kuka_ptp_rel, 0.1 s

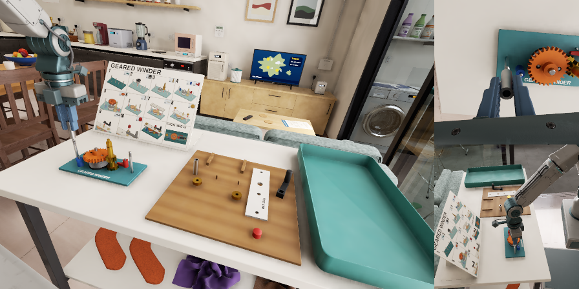R joints -55 30 -25 108 17 46 1, 451 283 129, 0 0 -100, 36 -93 0, 15. Torso joints 525. Camera 100 -329 406, 82 33 -46, 42 -90 10

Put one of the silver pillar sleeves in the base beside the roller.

PTP_REL {A1 0.07, A2 0.12, A3 0.07, A4 0.05, A5 0.07, A6 -0.17, A7 -0.07}
GRIP(7.7)
